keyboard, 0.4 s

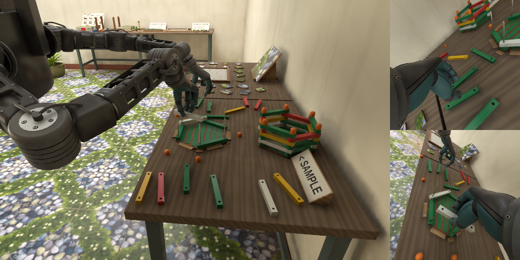R -37 347 772, 1 100 -1, 59 0 81, 11, tips 15 33 124, 24 59 126, 6 59 126, -10 43 56. L 28 410 1135, 0 100 -1, -96 0 28, 28, tips 15 -26 124, 24 -68 125, 6 -68 125, -10 -40 66. Base. Camera 1280, 0 48 88, 100 1 0

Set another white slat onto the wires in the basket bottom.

R> x11 L> d1 f2 w5 q1
